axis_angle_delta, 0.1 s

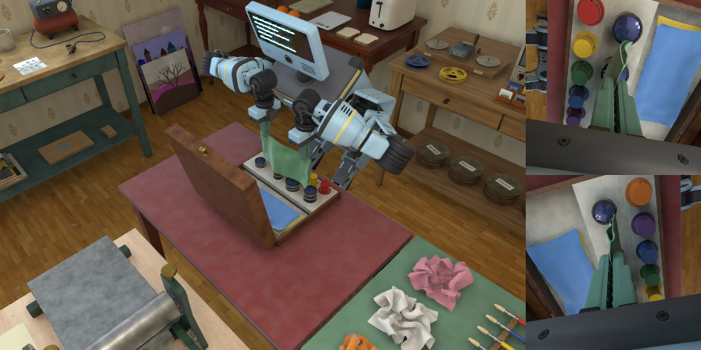R 414 49 196, 1 1 -100, -100 2 -1, 2. L 413 237 196, 1 0 -100, 100 0 1, 2. Base. Camera 1248 978 1126, -49 -56 -67, -73 68 -4

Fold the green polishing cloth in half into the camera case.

right position: 0.8 1.3 -0.7; rotation: 0.97 -0.09 -0.21 0.2; gripper: 0.4
left position: 0.7 1.4 -0.7; rotation: 0.91 0.33 0.25 0.2; gripper: 0.2
base: 0.0 0.0 0.0
